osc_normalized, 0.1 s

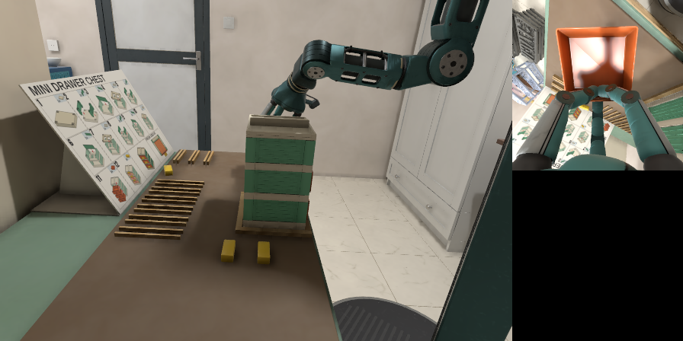R 431 131 125, 38 15 -91, -62 77 -13, 3, tips 0 -6 152, 6 4 152, -14 8 151. Base. Camera -42 783 345, 57 -73 -38, -77 -63 5

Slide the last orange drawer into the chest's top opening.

[-0.075, 0.060, 0.046, 0.206, -0.049, -0.211, 1.00, 0.000, 0.006, -0.003, -0.007, -0.003, -0.003, 0.007, -0.007, -0.007, 0.000, 0.000, 0.000]
